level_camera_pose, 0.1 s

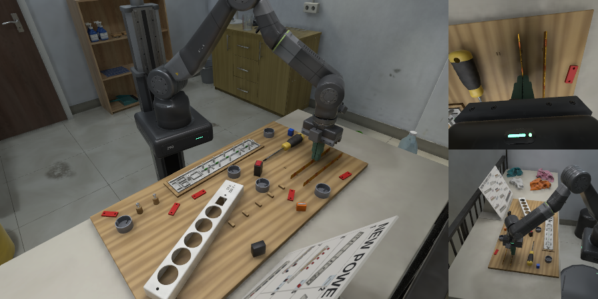R 285 520 685, 0 100 0, 65 0 -76, 1. Base. Camera 556, -2 58 82, 100 3 0
R571630421500600500565500424001 B500500500

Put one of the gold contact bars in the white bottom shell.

R571628421500600500565500424000
